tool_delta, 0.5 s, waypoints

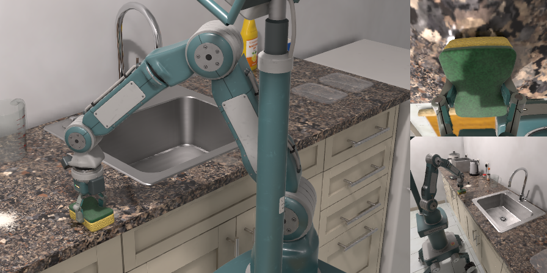R -263 807 1347, 1 100 0, 73 0 68, 49. Base. Camera 1734, 0 41 91, 100 0 0

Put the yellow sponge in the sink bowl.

R501501500501500500498 B503533500
